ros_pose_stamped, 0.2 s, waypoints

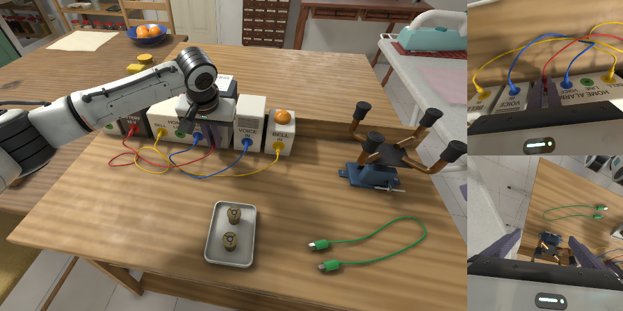R 407 -368 210, 34 7 -94, -21 98 0, 128. L 592 149 49, 28 0 -96, -1 100 0, 11. Base. Head 10 47. Camera 148 14 487, 67 12 -73, 18 -98 0
right_pose: {position: {x: 0.4065, y: -0.3681, z: 0.2103}, orientation: {x: -0.102, y: 0.979, z: 0.017, w: 0.174}}
right_gripper: {position: 0.1280}
left_pose: {position: {x: 0.5924, y: 0.1491, z: 0.0489}, orientation: {x: -0.003, y: 0.990, z: 0.000, w: 0.143}}
left_gripper: {position: 0.0110}
base: {forward: 0.0000, left: 0.0000, turn_left: 0.000}
head: {pan: 0.177, tilt: 0.821}

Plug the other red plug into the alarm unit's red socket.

right_pose: {position: {x: 0.4071, y: -0.3681, z: 0.2100}, orientation: {x: -0.102, y: 0.979, z: 0.017, w: 0.174}}
left_pose: {position: {x: 0.6019, y: 0.1493, z: 0.0499}, orientation: {x: -0.003, y: 0.989, z: -0.001, w: 0.150}}
left_gripper: {position: 0.0061}
base: {forward: 0.0002, left: 0.0000, turn_left: 0.000}
